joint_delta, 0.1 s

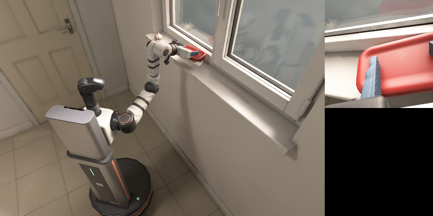R joints 100 18 77 -11 -108 -3, 488 -415 1208, 82 -44 -36, -47 -88 0, 80. Torso joints 537. Camera -607 -604 1833, 67 22 -71, 25 -97 -6

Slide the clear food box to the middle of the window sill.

R507527492467492504501
